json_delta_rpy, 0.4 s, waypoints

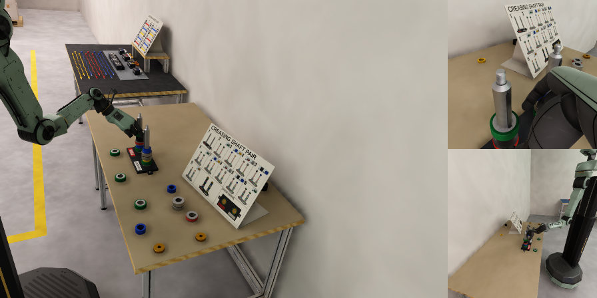R 650 -53 139, 52 -7 -85, -14 -99 0, 44, tips 19 12 149, 19 99 150, 8 52 85, -13 49 74. Base. Camera -476 -1008 947, 80 33 -51, 45 -89 13

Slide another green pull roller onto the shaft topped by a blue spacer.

{"arm": {"position": {"x": -84.7, "y": 87.9, "z": -38.3}, "rotation": {"roll": 0.1, "pitch": 0.2, "yaw": -13.1}, "grip": 0.40, "thumb": {"thumb_x": 0.1, "thumb_y": -0.6, "thumb_z": 0.0}, "index": {"index_x": 0.0, "index_y": 0.9, "index_z": 0.0}, "middle": {"middle_x": -0.2, "middle_y": 0.9, "middle_z": 5.0}, "ring": {"ring_x": 0.1, "ring_y": -1.0, "ring_z": 6.0}}, "base": {"forward": -0.1, "left": 0.0, "turn_left": 0.0}}
